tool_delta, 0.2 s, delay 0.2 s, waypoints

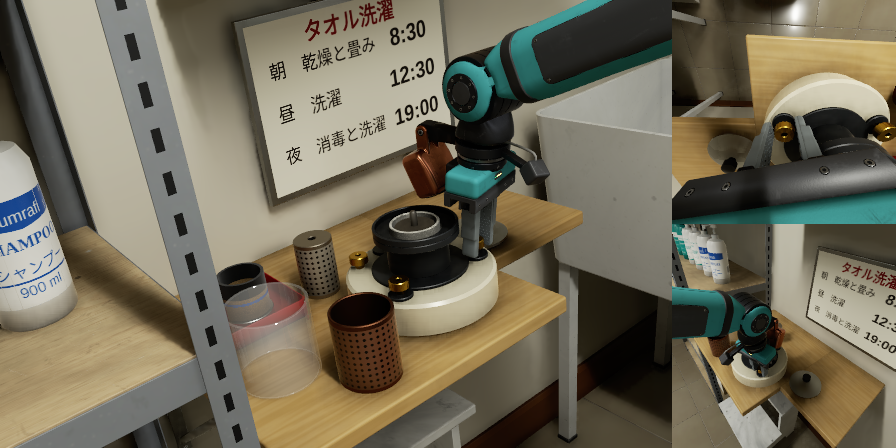R 128 444 885, -10 99 9, -63 0 -78, 31. Camera 518, -6 40 91, 99 16 0

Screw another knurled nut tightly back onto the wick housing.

R498496500487499407500
